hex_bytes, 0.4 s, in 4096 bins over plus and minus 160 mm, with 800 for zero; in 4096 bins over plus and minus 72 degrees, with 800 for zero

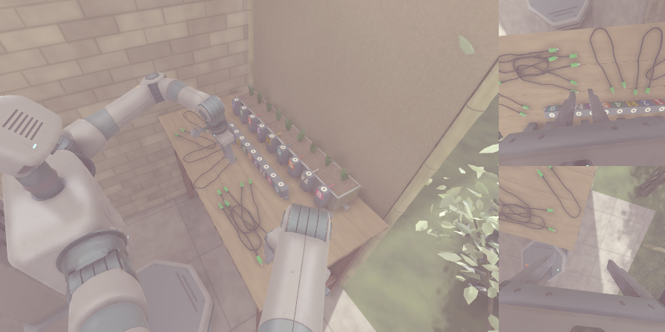R 86 625 207, 0 100 0, 60 0 -80, 128. L -90 723 728, 16 98 8, -55 2 83, 31. Base. Camera 885, -1 73 69, 100 1 0

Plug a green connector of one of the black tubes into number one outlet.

80080080080080080000063CD9192481C71B849C2F800800800
